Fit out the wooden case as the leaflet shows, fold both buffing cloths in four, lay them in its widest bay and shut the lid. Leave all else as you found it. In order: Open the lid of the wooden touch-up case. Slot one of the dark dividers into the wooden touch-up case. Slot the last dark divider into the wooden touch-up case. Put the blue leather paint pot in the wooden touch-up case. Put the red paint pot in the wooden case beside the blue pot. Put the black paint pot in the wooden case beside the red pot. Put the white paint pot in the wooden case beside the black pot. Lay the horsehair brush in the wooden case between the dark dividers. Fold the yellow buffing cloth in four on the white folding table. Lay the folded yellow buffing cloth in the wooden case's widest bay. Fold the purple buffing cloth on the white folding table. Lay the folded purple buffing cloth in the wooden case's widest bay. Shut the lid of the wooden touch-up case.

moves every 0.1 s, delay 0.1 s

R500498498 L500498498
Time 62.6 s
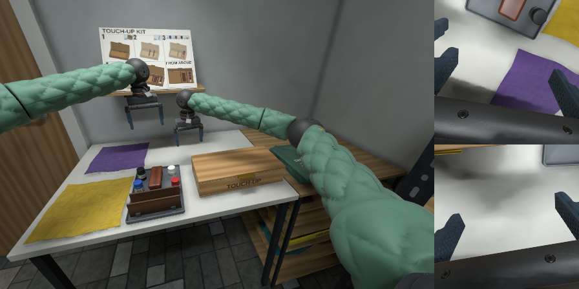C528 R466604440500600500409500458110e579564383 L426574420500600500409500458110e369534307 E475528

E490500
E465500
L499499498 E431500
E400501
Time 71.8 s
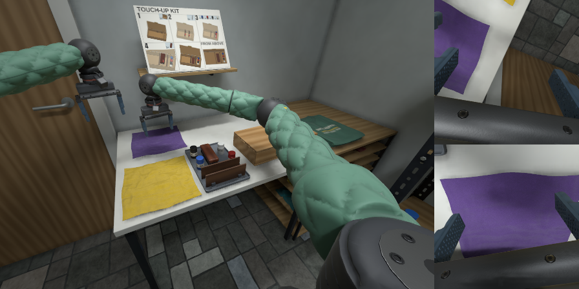C533 R436602430499600501418500443110e560563394 L393572404500600500418500442110e356532283 E465532

R548492494503501501500
R548492494502502501500e542501493
R548493494502502501500e544498491
R548492494502501502500
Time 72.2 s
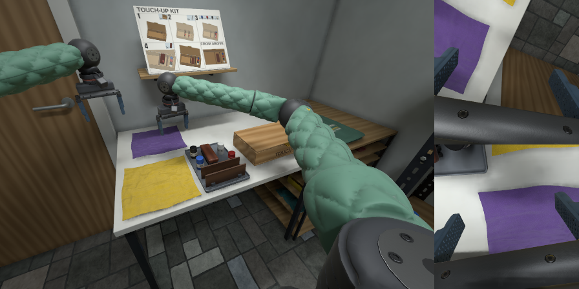C533 R456599428497600505417500445110e581562391 L393572404500600500418500442110e356533283 E465532

R548492494502501502500
R548492494503501501500
R548493494503501501500
R547492494502502502500
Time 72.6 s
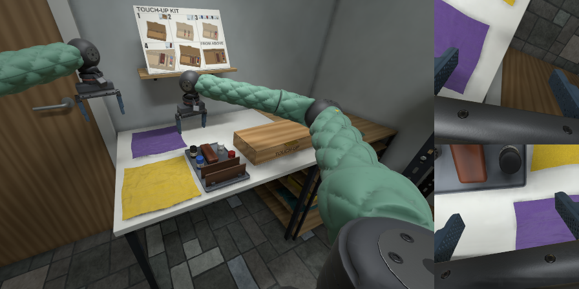C533 R474597426494599509416500446110e597562386 L393572404500600500418500442110e356532283 E465532

R547493495502502502500
R548494495502501501500e540496479
R547494494503501501500
R547494494503501501500
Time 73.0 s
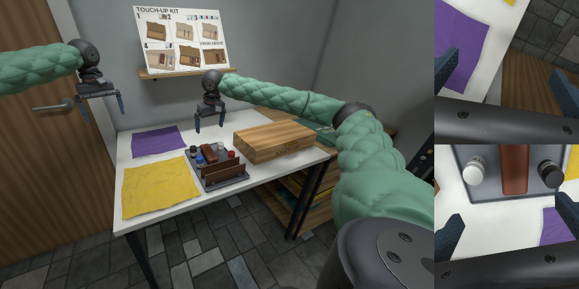C533 R497594424492599513415500448110e622560374 L392572404500600500418500442110e355532283 E465532

R547496495503501502500
R547497496504502502500
R547497496504502502500
R546497496504501502500
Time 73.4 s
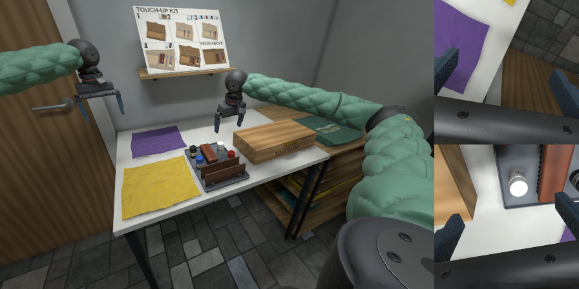C533 R515593423489598518414500449110e636559363 L392572405500600500418500442110e355532284 E465532

R547498496505501502500
R547498496505501503500
R547498496504502503500
R549499496504502502500
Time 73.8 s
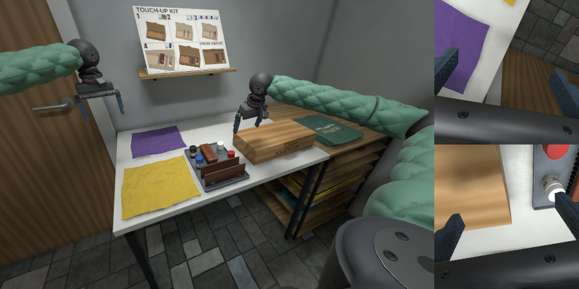C533 R535593422486596525413500451110e652557347 L392572405500600500418500442110e355533284 E465532

R547499496505501502500
R547498496505501503500
R548499496505502503500e524495458
R547501496505502503500e521497459
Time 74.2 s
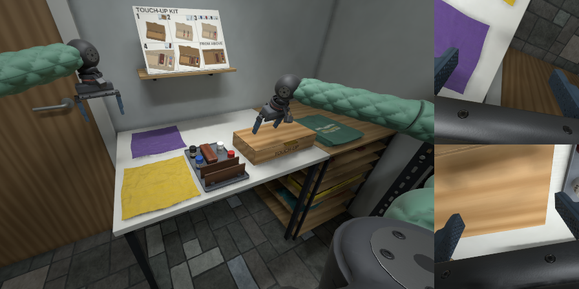C533 R559593421482593533412500453110e668554322 L392572405500600500418500442110e355533284 E465532

R547503495505501502500e520498458
R546506495505501502500e516499461
R541508495505501502500
R533510495505501502500
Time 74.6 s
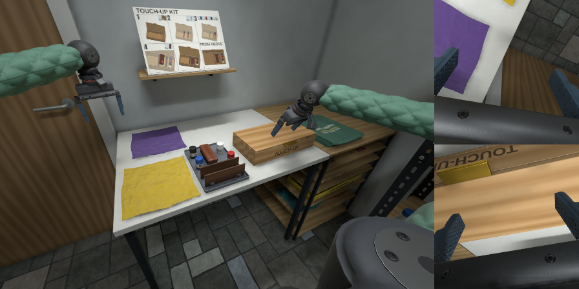C532 R577596420480590539411500455110e675553307 L392572405500600500418500442110e355533284 E465532

R525509495504501502500
R517506496503501501500
R508502498
hold
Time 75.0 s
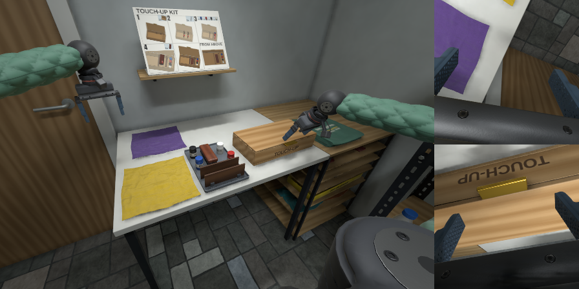C532 R588601419478587545410500456110e679552294 L391572405500600500418500442110e355533285 E465532

hold
hold
R500498498
hold
